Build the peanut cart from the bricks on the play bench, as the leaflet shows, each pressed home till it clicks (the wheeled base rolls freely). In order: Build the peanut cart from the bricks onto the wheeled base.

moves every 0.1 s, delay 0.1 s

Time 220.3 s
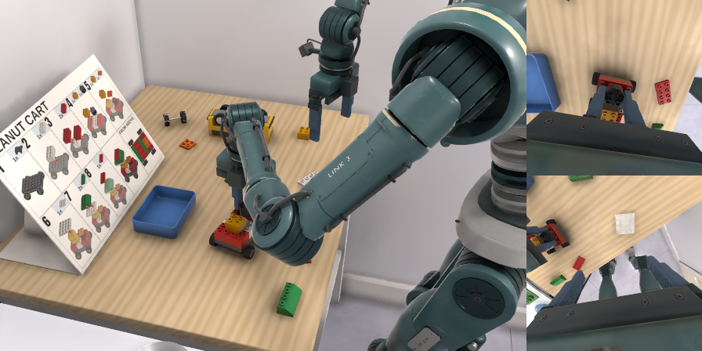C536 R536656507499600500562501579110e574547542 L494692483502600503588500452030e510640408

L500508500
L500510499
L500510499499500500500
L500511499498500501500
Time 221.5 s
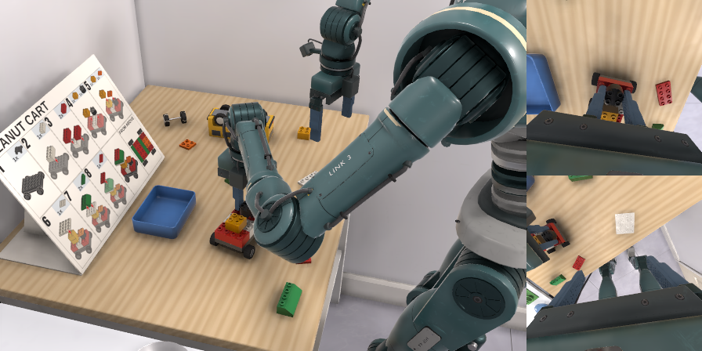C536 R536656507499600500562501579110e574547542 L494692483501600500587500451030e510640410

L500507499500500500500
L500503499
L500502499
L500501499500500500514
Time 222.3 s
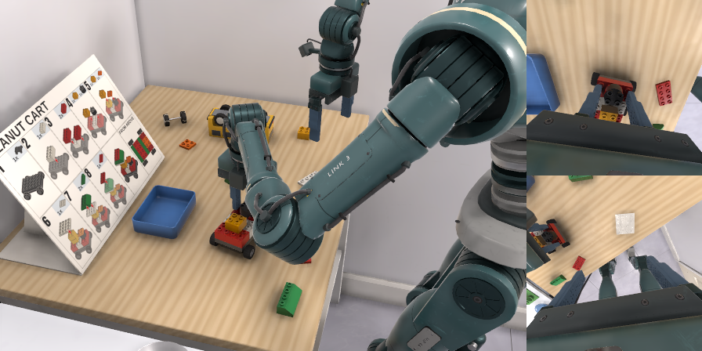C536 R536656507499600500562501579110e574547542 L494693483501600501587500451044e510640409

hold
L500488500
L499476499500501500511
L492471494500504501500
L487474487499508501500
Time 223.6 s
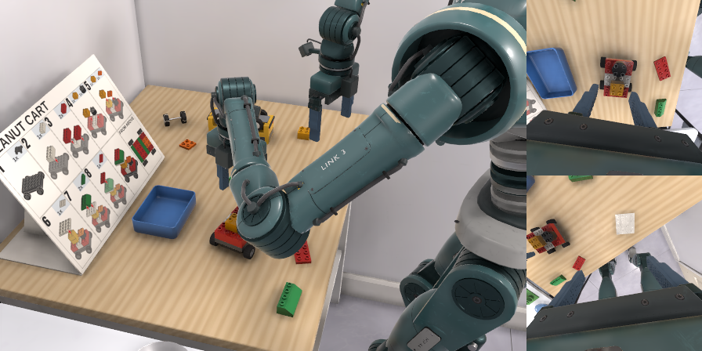C536 R536656507499600500562501579110e574547542 L489677478499600499580500440055e504634406

B503495474
L500501501 B505491457
B507487443
B507486437
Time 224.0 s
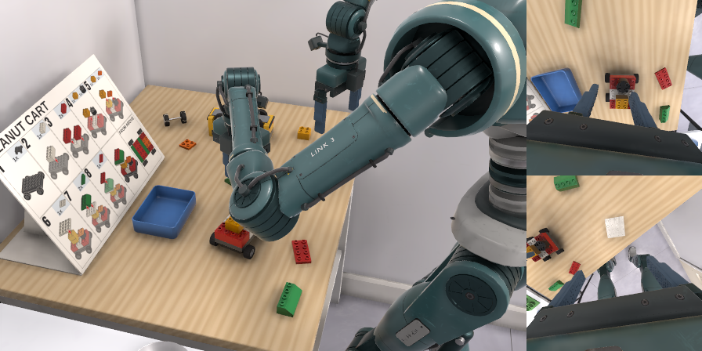C536 R541656516499600500569500573110e581547547 L492677492499600500574500433055e501634415

B507486436
B506488444
B505490456
B503494472
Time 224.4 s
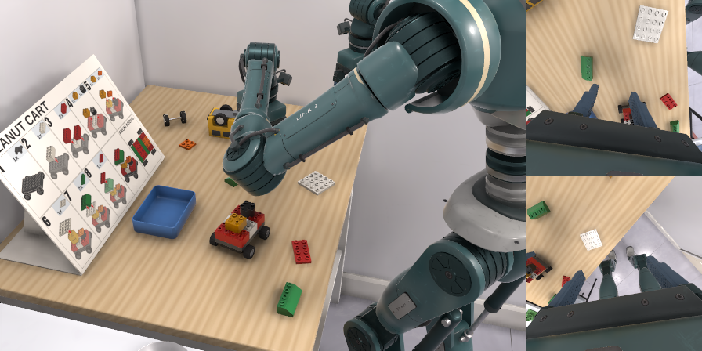C536 R554656533499600500581501559110e599547557 L502677518499600499561500421055e497634442

B502498487
B503498487
B505495473
B508492454
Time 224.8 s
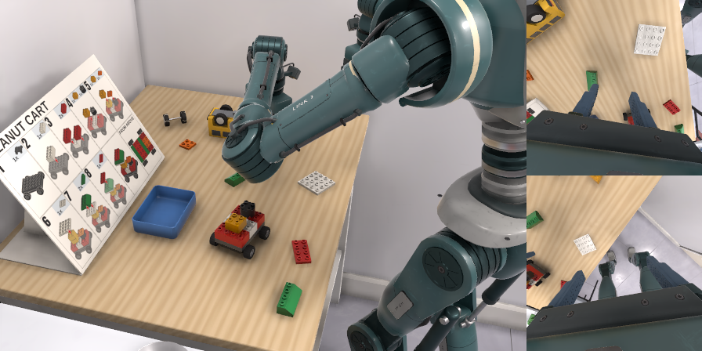C536 R558656538499600500584500555110e606547559 L505677526499600500556500417055e497634451

B510490441
B511489435
B510489438
B509490446
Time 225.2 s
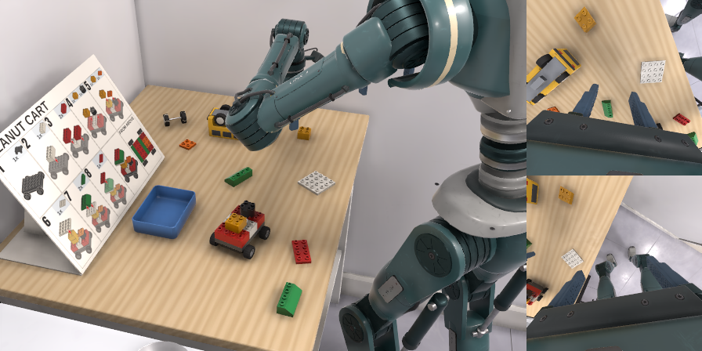C536 R573656552499600500592501539110e622547564 L519677549499600500541500409055e497634475

B507493458
B505496475
hold
hold
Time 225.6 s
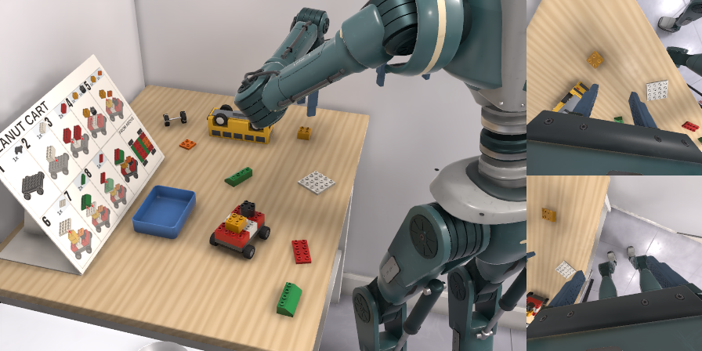C536 R584656559499600500596501529110e635547566 L529677562499600499531500405055e500634494

hold
hold
hold
L487500500500504501500
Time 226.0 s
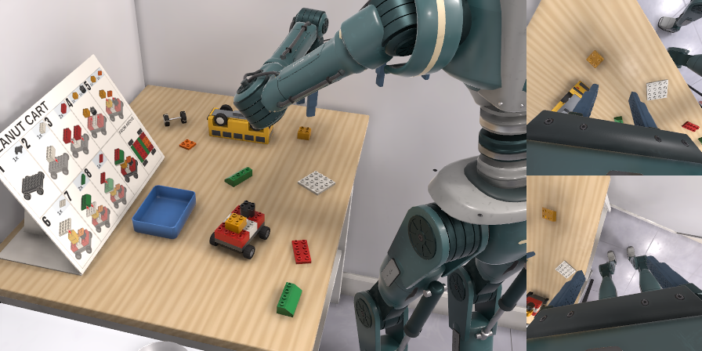C536 R583656559499600500596501530110e635547566 L529677562499600500532500405055e500634493

L473500500499509502500
L459501501499514504500
L450502502499517505500
L445503502499518505500
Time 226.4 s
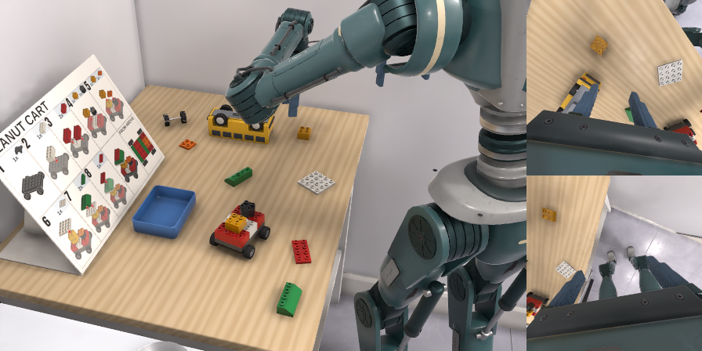C536 R583656559499600501596501530110e635547566 L516678562495600499516500401055e497630492

L445505503500519505500
L444508504501519505500
L444510505501519505500
L444511505501519506500
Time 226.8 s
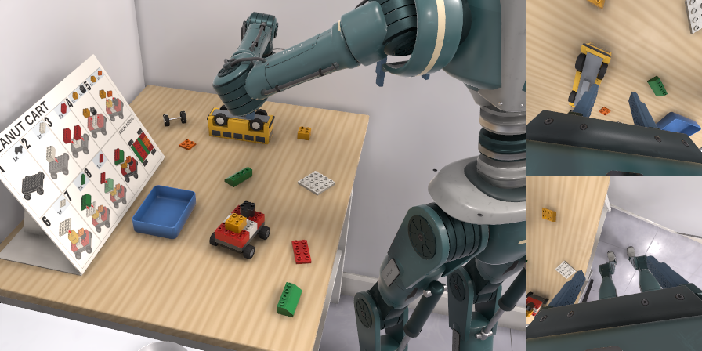C536 R583656559499600501596501530110e635547566 L492681564488599501489500401055e491624488

L446511505501519506500
L446512505502519506500
L448513505502519505500
L451517504502518505500
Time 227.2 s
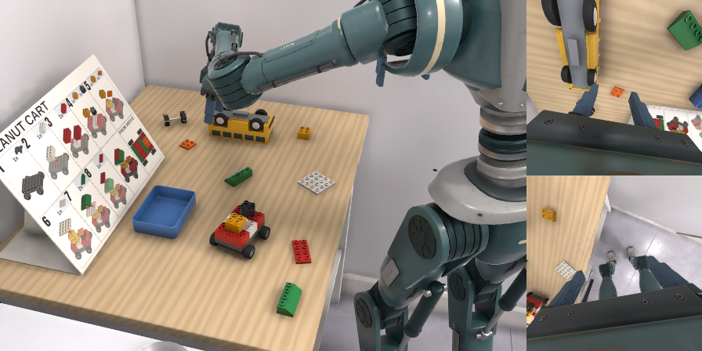C536 R583656559499600501596501530110e635547566 L469686566481598508462500407055e489620488

L457521504503516504500
L472525503502511503500
L488526501
L499522501
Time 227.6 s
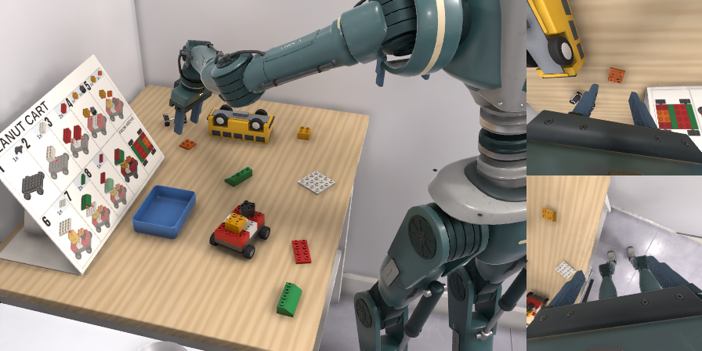C536 R583656559499600501596501530110e635547566 L453695567479597514445500417055e490621491

L501516500
L501509500
hold
hold
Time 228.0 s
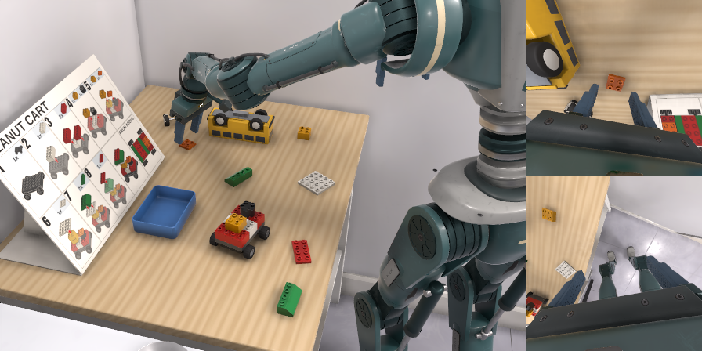C536 R583656559499600501596501530110e635547566 L453700567478597514445500417055e493624493

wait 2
L500508501500501500500
L500514501
L500514501
L500510500
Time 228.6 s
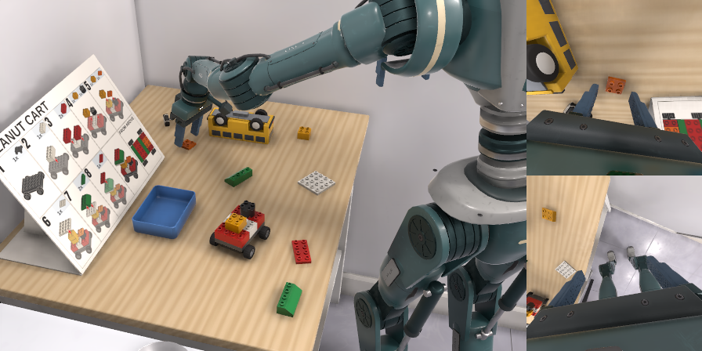C536 R583656559499600501596501530110e635547566 L453703567479597514444500417055e494625495

L500505500501500500500
hold
hold
L500500500500500500463
